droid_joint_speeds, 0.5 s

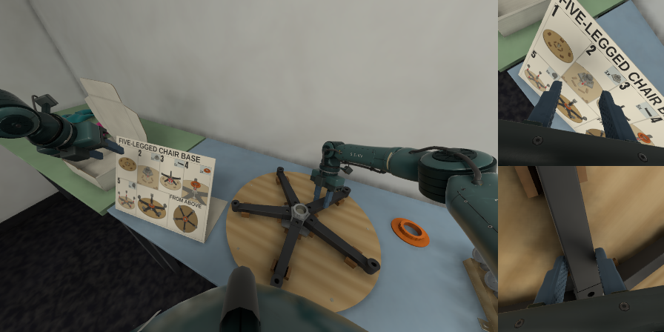R joints 83 32 -114 50 -66 83 80, 513 -300 53, -35 8 -93, -86 -42 29, 36. L joints 95 79 -85 113 73 -68 51, 512 379 307, 61 0 -79, 19 -97 15, 48. Torso joints 420. Base. Camera 115 -3 578, 77 -3 -64, -4 -100 0

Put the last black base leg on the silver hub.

[-0.02, -0.01, 0.01, -0.03, 0.01, 0.00, -0.03, 0.56, 0.00, 0.00, 0.00, 0.00, 0.00, 0.00, 0.00, 0.56, 0.000, 0.000, 0.000, 0.000]
